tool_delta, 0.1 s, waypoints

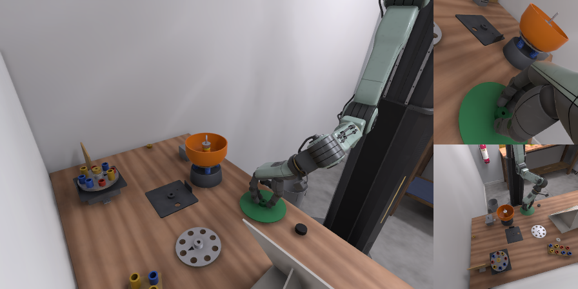R 170 511 567, -2 100 2, -76 -3 64, 20, tips 19 36 149, 31 75 150, 8 76 150, -13 49 80. Base. Camera 1401, 2 48 88, 100 -3 0

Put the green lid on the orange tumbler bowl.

R500500500500500500485t500501500i500497500m500499500r500499499 B499500500
